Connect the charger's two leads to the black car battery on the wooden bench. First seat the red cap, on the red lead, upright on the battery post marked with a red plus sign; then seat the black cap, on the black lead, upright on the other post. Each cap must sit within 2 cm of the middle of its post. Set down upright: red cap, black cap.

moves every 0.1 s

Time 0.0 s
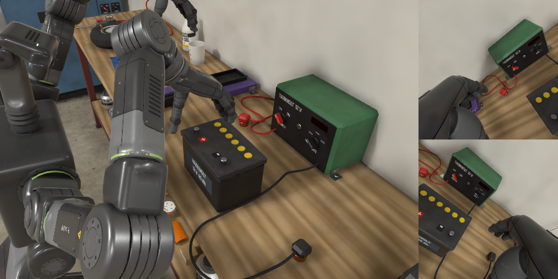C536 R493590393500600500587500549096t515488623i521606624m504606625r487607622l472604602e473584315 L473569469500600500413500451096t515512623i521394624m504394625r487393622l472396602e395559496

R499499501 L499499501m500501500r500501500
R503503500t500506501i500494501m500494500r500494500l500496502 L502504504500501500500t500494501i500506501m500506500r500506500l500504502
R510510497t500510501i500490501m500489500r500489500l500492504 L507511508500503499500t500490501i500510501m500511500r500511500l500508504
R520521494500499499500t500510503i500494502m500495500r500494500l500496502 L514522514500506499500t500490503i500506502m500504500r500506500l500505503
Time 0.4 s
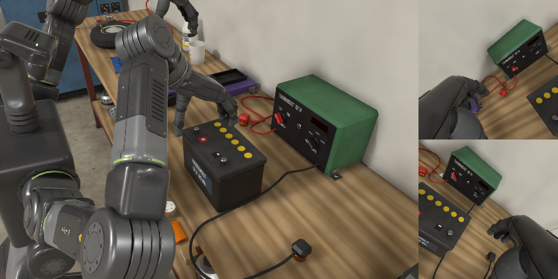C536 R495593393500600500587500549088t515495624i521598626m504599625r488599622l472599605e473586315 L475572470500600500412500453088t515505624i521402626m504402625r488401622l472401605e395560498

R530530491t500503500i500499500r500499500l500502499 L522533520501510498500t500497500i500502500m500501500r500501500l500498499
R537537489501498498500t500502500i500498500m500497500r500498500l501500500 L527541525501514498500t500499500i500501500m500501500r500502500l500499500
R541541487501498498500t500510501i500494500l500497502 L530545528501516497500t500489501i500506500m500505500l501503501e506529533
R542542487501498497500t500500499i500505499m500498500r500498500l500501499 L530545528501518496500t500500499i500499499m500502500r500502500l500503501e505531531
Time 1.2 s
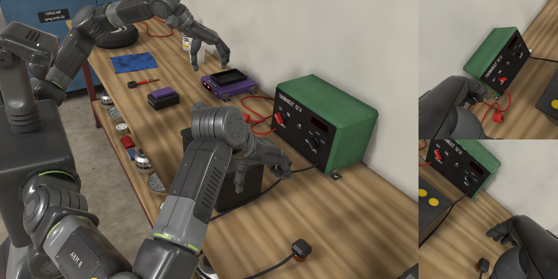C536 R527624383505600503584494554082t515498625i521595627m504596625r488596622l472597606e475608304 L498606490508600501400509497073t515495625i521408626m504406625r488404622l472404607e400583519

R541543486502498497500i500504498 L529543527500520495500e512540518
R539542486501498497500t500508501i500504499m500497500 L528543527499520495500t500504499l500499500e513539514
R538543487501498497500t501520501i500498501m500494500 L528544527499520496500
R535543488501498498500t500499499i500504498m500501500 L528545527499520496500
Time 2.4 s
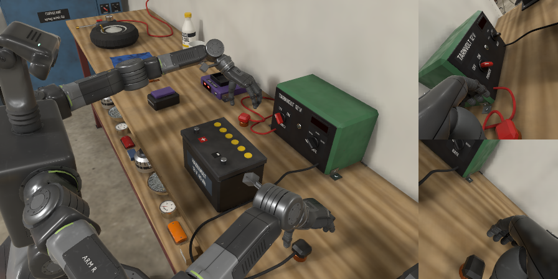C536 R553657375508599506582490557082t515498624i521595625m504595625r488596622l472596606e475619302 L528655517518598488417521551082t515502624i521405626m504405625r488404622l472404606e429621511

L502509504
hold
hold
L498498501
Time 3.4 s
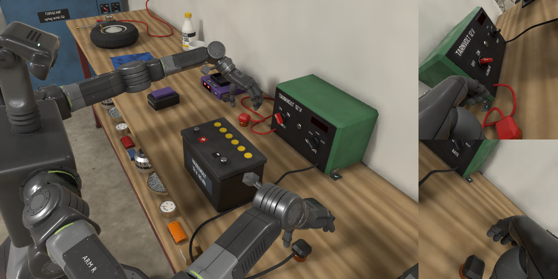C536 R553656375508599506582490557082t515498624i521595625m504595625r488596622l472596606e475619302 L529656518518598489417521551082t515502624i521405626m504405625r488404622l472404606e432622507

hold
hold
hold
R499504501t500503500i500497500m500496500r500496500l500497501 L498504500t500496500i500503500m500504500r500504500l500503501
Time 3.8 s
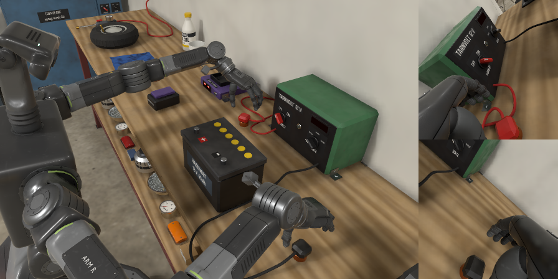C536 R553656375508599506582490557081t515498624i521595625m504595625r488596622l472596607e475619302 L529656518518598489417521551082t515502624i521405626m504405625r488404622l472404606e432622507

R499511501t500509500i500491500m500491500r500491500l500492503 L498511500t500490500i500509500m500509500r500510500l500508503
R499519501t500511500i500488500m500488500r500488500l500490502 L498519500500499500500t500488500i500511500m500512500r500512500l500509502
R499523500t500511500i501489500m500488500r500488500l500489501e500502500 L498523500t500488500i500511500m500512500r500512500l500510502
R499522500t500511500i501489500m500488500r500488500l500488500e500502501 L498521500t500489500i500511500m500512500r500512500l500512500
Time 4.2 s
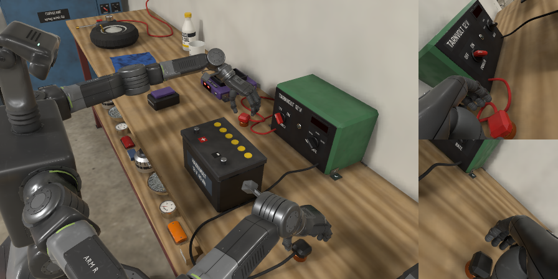C536 R553664375508599506582490557057t515510625i521583625m504582625r488583622l472583609e475620302 L529664518517598489416520550056t515489624i521417626m504418625r488418622l472415609e430626509

R499518500500500499500t500510500i500488500m500488500r500488500l500488500 L497517500t500489500i500511500m500512500r500512500l500512500
R498513500t500510500i500488500m500488500r500488500l500488500 L498513500t500490500i500512500m500512500r500512500l500511500
R498509500t500509500i500495500m500495500r500495500l500494500 L498509500t500491500i500506500m500505500r500505500l500505500
R499505501t500509500i500494500m500500499r500498500l500496500 L498505500t499500500i500506500m500499500r500505500l500505500
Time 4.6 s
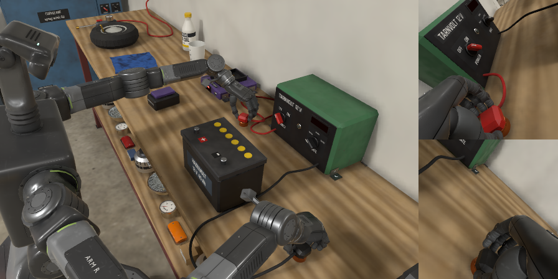C536 R553669376509599506581489557037t515519625i521572626m504571626r488572622l472571609e475621301 L529669518518598489416521550038t515481625i521428626m504428626r488429622l472427609e430629510

Rt500506499i500495499m500497499r500499500l500495500 Lt501490498i500507498m500504498r500505500l500506500
Rt501517496i499488498m500492499r500497499 Lt502479495i500514497m500509498r500506499l500506500
Rt502529491i499483495m500488497r500496499l500495500 Lt503469491i499518495m500512497
Rt503531490i499482495r500496499 Lr500504499
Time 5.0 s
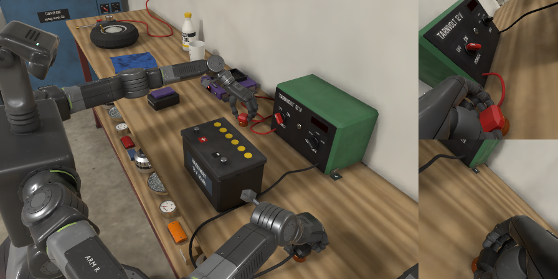C536 R553669376509599506582489557034t515520624i521570626m504570625r487571621l472566609e475621302 L529669518518598489416521550035t515479624i521429626m504429625r487434621l472433609e430629510

Ri500482495m500489497l500498500
Rt502530491 Lt503470491i499518495l500501500
R498499500t502529491l500499500 L499495500m501511497r501502500l500502500
Rt502528492l500499500 L499487500
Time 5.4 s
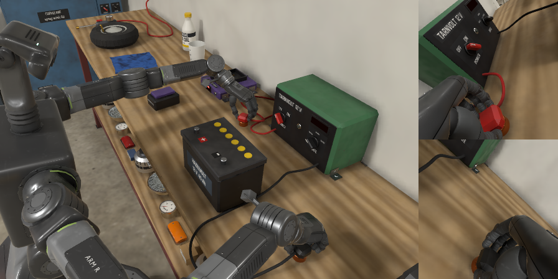C536 R553669376509599506582489557034t516521624i521570626m503570626r487570621l472564609e475621302 L529669518517598489416520550035t515479624i521429625m504429625r488436621l472435609e430629510

Rt502526493i499484496l500498500 L498472498500499500500
Rt501524494i499485497m501490498 L496456496t502471491m500511497r500502499e492477508
Rt501523495i499486497m501491498r500498500 L494445494501497500500t502473492i500517496
Rt501522495 L492442490501494501500r500502500
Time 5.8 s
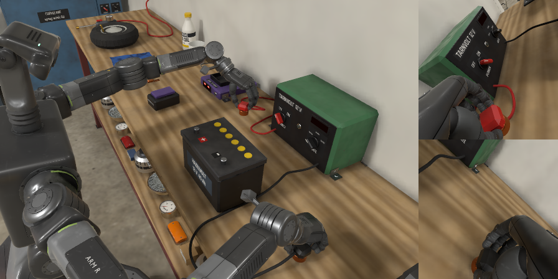C536 R553669376509599506581489557034t516520625i521570626m504570626r487570622l472562609e475621301 L528653516517598491415520548035t516479624i521429626m504429626r487437621l472435609e427622513

Rt501520496i500487497 L490442485501492502500t501474493r500501500l501501500
Rt501518496i500488497 L488442482501491503500t501475493i499516496
Rt501517497m500492498 L485446477502490504500t501476494m500510498r500502500
Ri500489498 L481452469502490504500t501477495i499515497r500501500e483466506
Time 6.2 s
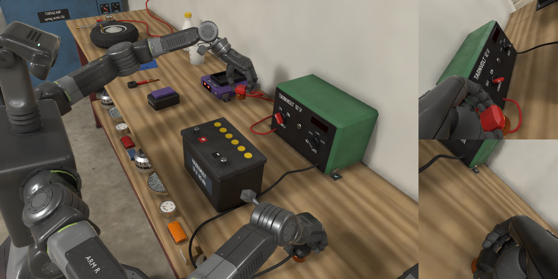C536 R553669376509599506581489557035t516519625i521569626m504569626r487570622l472562609e475621301 L524632509514599495409515538035t516479625i521429626m504429626r487438621l473436609e422610516

Rt500517497 L476461461502489504500t501478495i499514497e480466507
L472471456501489504500t501478495m501509497r501502500l500501500e480468506
Rt500516497 L470481453501488504500t500480495i499513497e480472504
R499500500i499490497m500493498 L469489451501489504500t500482496i500512497r500501500e485474500
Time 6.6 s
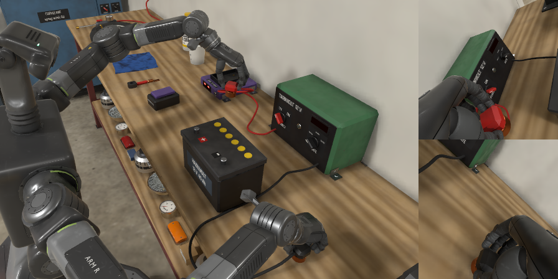C536 R553669376509599506582489557035t515519625i521569626m504569626r487570622l472562609e475621301 L514622491509600498403509523035t516481625i521430626m504430626r488439621l473437609e414598519

Rt500515497 L469494449501489504500t500483497i500511498m500507498r500501500e488475496
Ri500491498 L469497448500489504500e492475492
Ri500491498 L469499449500489504500i499510498e496476488
Rt501518497i500489498r500498500 L469499449500490504500t500483497r500501500e498476485
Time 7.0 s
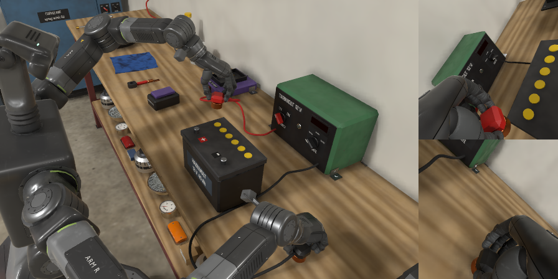C536 R553669376509599506582489557035t515519625i521569626m503569626r487570622l472562609e475621302 L502622472504600500401504509035t516481625i521431626m504431626r487439622l473437609e410588517

Rt501520496m501492498 L469501450500492504500i499509498e500478483
L470503453500493503500t500484497e502481483
Rt501519496r500497499 L475506461500495502500t500485497e503486485
L482507472i500508498e503491489
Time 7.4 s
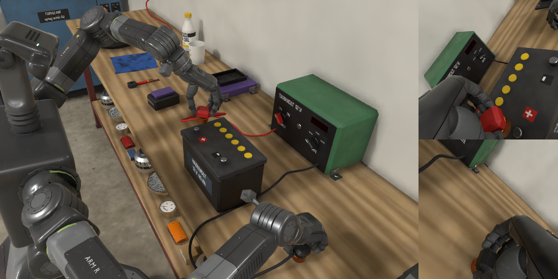C536 R553669375509599506582489557035t516519625i521569626m504568626r487569622l472562609e475621302 L492624454501600501400501501036t516481625i521431626m504431626r487440622l473437609e410581511

Rt500517497i499490497m500493498 L489506483e502496494
Rr500498500 Le501499498
Rt500516497 L497499499
Rt500517497 Lt500483497i499509498
Rt500518497 Lt500482497i499510498
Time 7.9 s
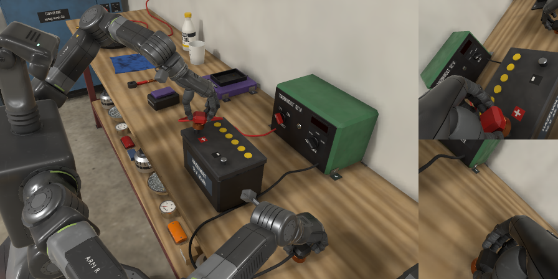C536 R553669376509599506582489557035t516518625i521568626m504568626r487569622l472562609e475621302 L491625451501600500400501501036t516482625i521431626m504431626r487440622l473437609e411579509

Rr501497499
Rt500519497 L499499500
L498498500
Rr500498499 Lt500484497i500509498
Lt500485497
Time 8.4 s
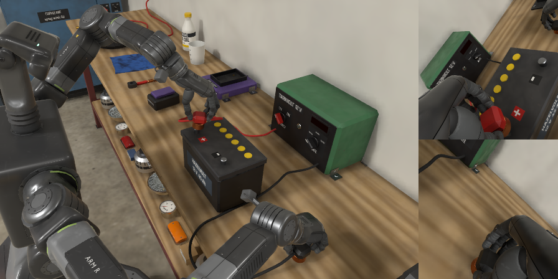C536 R553669375509599506582489557035t516518625i521568626m504568626r488569622l472562609e475621302 L490625451501600500400501501035t516481625i521431626m504431626r487440622l473437609e410579509

Rt500517497 Lt500486497i500508498
Rr500499500
Rt500516497i500491498m500494498
Lt500482497i499509498
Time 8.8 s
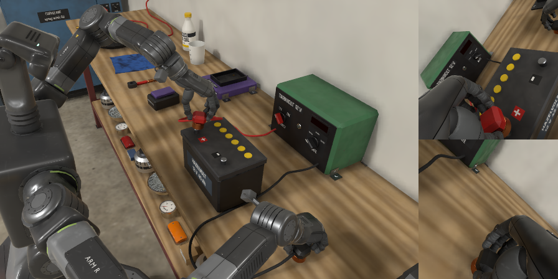C536 R553669375509599506582489557035t516518625i521569626m504568626r487569622l472562609e475621302 L490625451501600500400501501036t516482625i521431626m504431626r487440622l473437609e410579509

L500501501502500502500t501480496i499510497m501507498r500501500
L500503501503501504500
L500506501503501503500
L499506501t501480496i500511498
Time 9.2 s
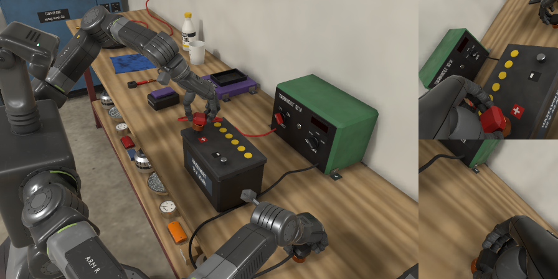C536 R553669375509599506582489557035t516518625i521569626m504568626r487569622l472562609e475621302 L491627452497600504400497502035t516482625i521431626m504431626r487440622l473437609e412580508

Rt500517497 L497504501t501478496
Ri500490498 L495502501m500508498
L493501500500500498500
L492502500500500496500t500481496i499511497
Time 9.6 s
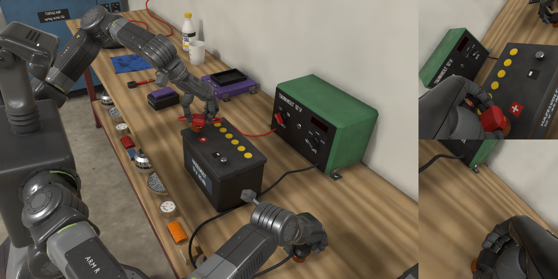C536 R553669375509599506582489557035t516518625i521569626m504568626r487569622l472562609e475621302 L490628452499600504400499502035t516481625i522431626m504430626r487440622l473437609e411580509

L492502501500499492500t500484497i499510498m500507498l500501500
L493502501500500489500t500486497i499509498
L493502501500500489500t500487498
Rt500516497i500491498 L495503500500500491500i500508498m500506498e492497505
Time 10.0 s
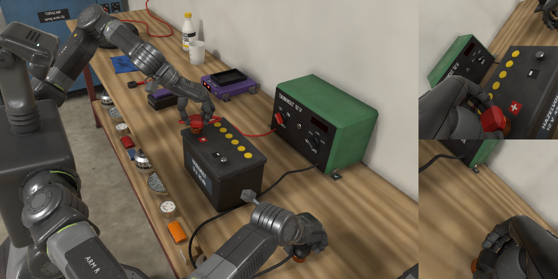C536 R553669375509599506582489557035t516518625i521569626m504568626r487569622l472562609e475621302 L488629452512599504401512501036t516481625i521430626m504431626r487441622l473438609e408580512

Rt500515497 L496504500500500493500t500488498
L497504500500500495500
Lt500487498
Rt500516497 Lt500485497i499508498
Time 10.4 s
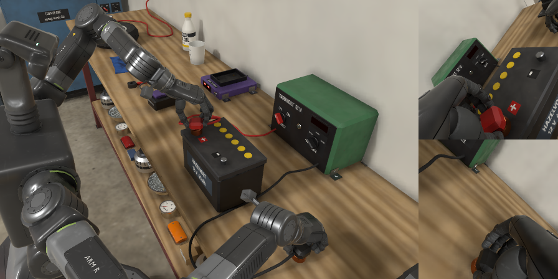C536 R553669375509599506582489557035t516518625i521569626m504568626r487569622l472562609e475621302 L488631452518598504402518501036t516482625i521431626m504431626r487441622l473438609e406579513

Rt500517497i499490498 Lt500484497m500506498
Rt500518497m500493498r500498499 Li499509498
Lt500483497m501507498
R499495500t500517497 Lt500486498i500507499m501504499r500497500l499497501
R499486500 Lt500496499i500497500m500495499r500492501l500491502
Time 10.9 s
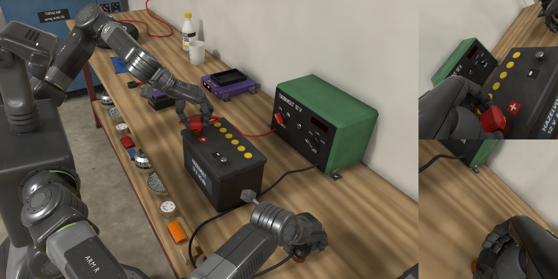C536 R553669375509599506582489557035t516518625i521569626m503568626r487569621l472562609e475621302 L488631452517598504402517501036t515481625i521431626m504431626r487440622l473438609e406579513

R498471502 L499499500t500508500i500486500m500489500r499478501l498480501
R496454504t500516497i500491497m501494498r500499500 L499498501500500499500t500512499i500485499m500484499r499475500l500476499
R493444506500500498500t500515498i500492498e500488502 L499492501t500514499i500482499m500486499r500478499
R491440508501501498500e500485503 L498485501t500508499i500490499m500489499r501489499l502492498
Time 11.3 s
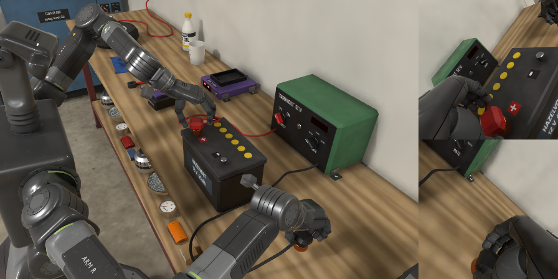C536 R552655376509599506582489557035t516518625i521568626m504568626r487569621l472562609e475618302 L488630452518598504402518501060t515491624i521416625m504416625r486415622l471413610e406579513

R487439511501502497500t500516497 L497472502t500503500i500496500m500496500r501497499l501498499
R484441513502502497500i500491498 L495462506i500501500r501500500
R479444518502502497500i500492498 L491457516e480489504
R472452525502502497500 L482466530t500499500m500501500l500499500
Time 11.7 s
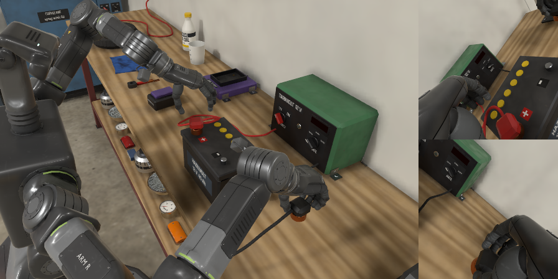C536 R547633381514599509582484554035t515518625i521568626m504568626r487569621l472562609e475613303 L487618454518598504402518501067t515494624i521412625m504412625r487412622l472411609e401576513

R464462532502502497500 L476477543
R459473537502502497500 L472486549
R456484539502503497500e504484509 L472491551
R455491540502502497500e505483511 L472493551
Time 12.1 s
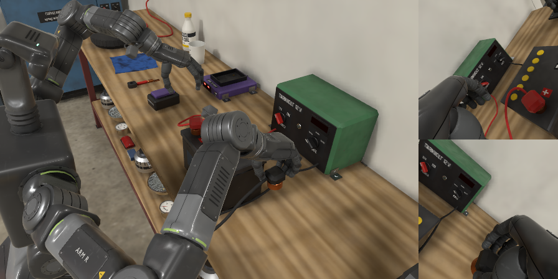C536 R532622394518598511583479551035t515518625i521568626m504568626r487569621l472562609e477607306 L477611471519598504402519501066t515494624i521413625m504413625r488412622l472410609e387580524

R454496540502502497500e507480516 L473494549
R454499541501502497500e509477519 L474494547
R455500540501502498500 L478494539
R457504538501501498500 L483496530
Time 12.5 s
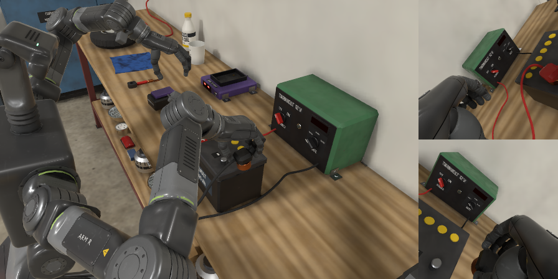C536 R515622409523597512584474548035t515518625i521568626m504568626r487569621l472562609e480599313 L467609489519598504402519501066t515494624i521413625m504413625r488412622l472410609e372588532

R464507532501501499500 L489498518
R474508523
R485506513 L499498501
R493503505
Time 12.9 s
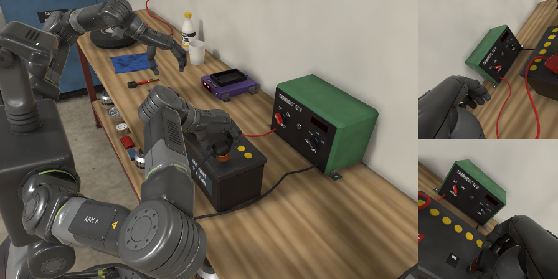C536 R504625419524596512584473547035t515518625i521568626m504568626r487569621l472562609e483593322 L464609494518598504402518501066t515494624i521413625m504413625r488412622l472410609e369591533

hold
hold
hold
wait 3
R500499499
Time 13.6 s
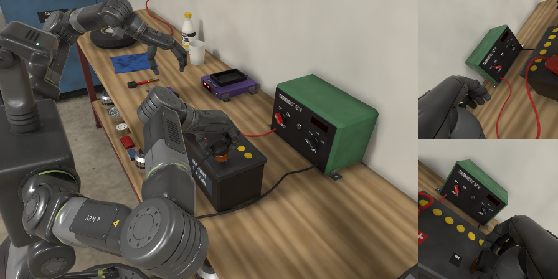C536 R503625419524596513584473547035t515518625i521568626m504568626r487569621l472562609e483593322 L464609493518598504402518501066t515494624i521413625m504413625r488412622l472410609e369590533

hold
hold
hold
R499502500504500499500
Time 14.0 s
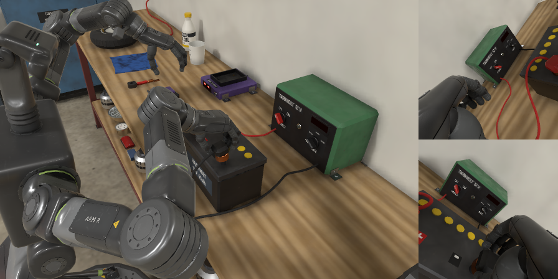C536 R504625419524596513584473547035t515518625i521568626m504568626r487569621l472562609e483593322 L464609493518598504402518501066t515494624i521413625m504413625r488412622l472410609e369590533

R499504500506500498500
R499506500505500499500
R499505500
R500504501
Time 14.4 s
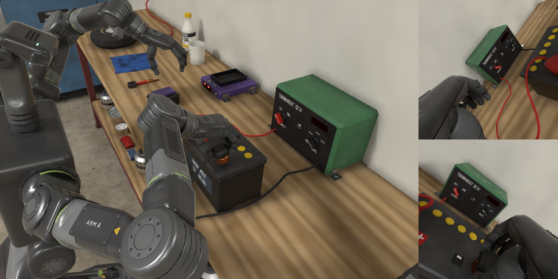C536 R504628419525595518583470546035t514518625i521568626m504568626r487569621l472562609e484596320 L464609493518598504402518501066t515494624i521413625m504413625r488412622l472410609e369590533

R502503502
R504501502499500501500
R505502502498500504500t502518497i499491498
R505501503497500507500
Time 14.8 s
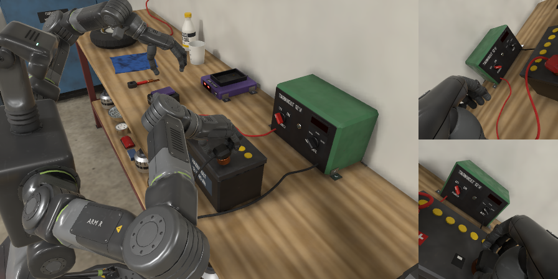C536 R505629420522596516584473547035t515517625i521567626m504568626r487569622l472562609e484596321 L464609493518598504402518501066t515494624i521413625m504413625r488412622l472410609e369590533

R505501503495500509500
R505502503495500510500e502493509
R504504502495500509500 L500500500
R502505501497500506500
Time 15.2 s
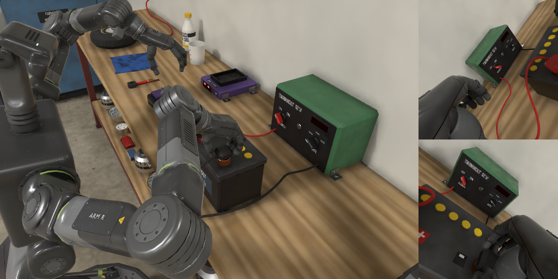C536 R506630420510599509587487548035t515517625i521567626m504568626r487569621l472562609e485594324 L464609493518598504402518501066t515494624i521413625m504413625r488412622l472410609e369590533

R500504500498500504500
R500503500
hold
hold
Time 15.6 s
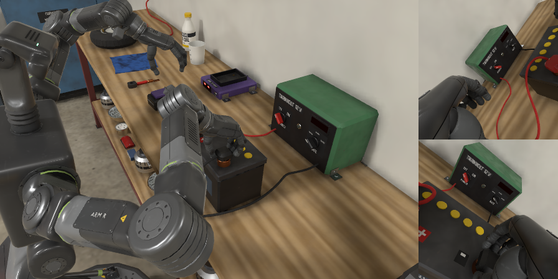C536 R506631421507599508587490548035t515517625i521568626m504568626r487569621l472562609e486594325 L464609493518598504402518501066t515494624i521413625m504413625r488412622l472410609e369590533

hold
Rt501516497i500492498
R499499499t501510498i500499499m500501499r500504500l500506502
R499498499t500498500i500511500m500511500r501507501l499518502
R499496500t500490500i500518500m500517500r500513501l499524500
R500490500t500487500i500518500m500515500r500513500l501520498
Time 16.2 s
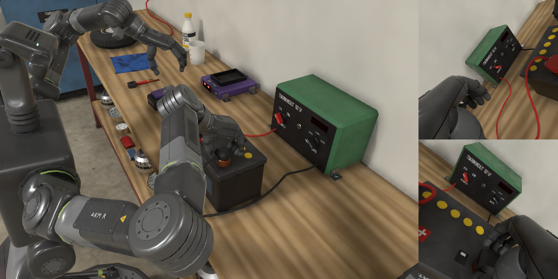C536 R506631420507599508587490548047t514515625i521577626m504577626r488576622l471579611e485594325 L464609493518598504402518501066t515494624i521413625m504413625r488412622l472410609e369591533

R500483500t501488499i500511499m500511499r500512499
R500471499t501493499
R501462496t501498500m500502500
R506457487t500502500l500501500e491489496
